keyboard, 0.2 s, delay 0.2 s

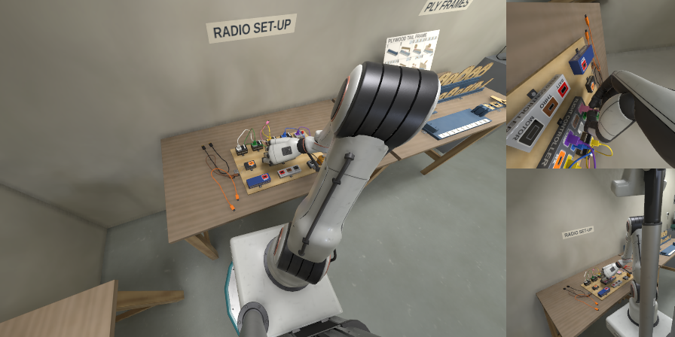R 95 663 558, -22 74 63, -94 1 -34, 0, tips 22 54 155, 26 80 157, 10 62 95, -14 58 85, -30 57 76. Base. Camera 715, 0 81 59, 100 0 0

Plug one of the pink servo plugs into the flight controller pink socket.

> r4 middle 0 0 -1 ring 0 0 -1 little 0 0 -1
